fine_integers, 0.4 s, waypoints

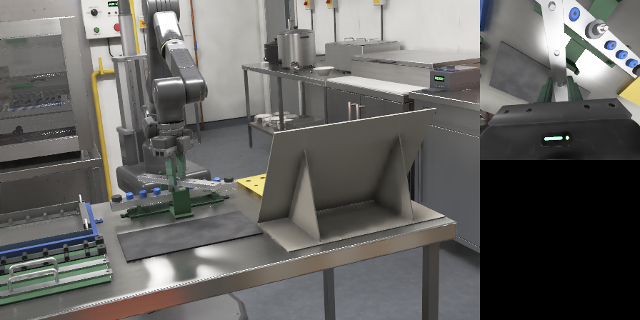R 565 -163 116, 1 0 -100, -45 89 0, 28. Base. Camera 1858 -686 524, -85 47 -26, 50 86 -8
56530,-16316,11616,-7230,30513,42,2770,0,0,0

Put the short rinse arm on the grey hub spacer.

52373,-15136,13034,-2475,31317,144,0,-2,-13,-1
